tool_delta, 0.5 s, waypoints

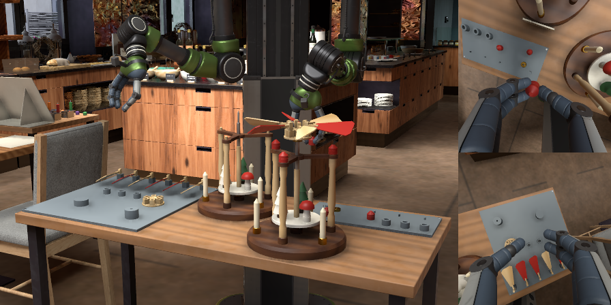R -327 237 1824, -37 91 -17, -73 -17 67, 30, tips 0 -24 145, 12 23 147, -12 23 146. L 230 327 1721, 14 99 -3, -96 15 26, 10, tips 0 13 143, 12 -14 145, -12 -14 146. Base. Camera 539, 0 21 98, 100 1 0

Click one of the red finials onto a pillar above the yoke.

R500500500500500500501t500500500i500501500m500500500 L479614435497503515490t500481491i500518492m500518492 B500500500
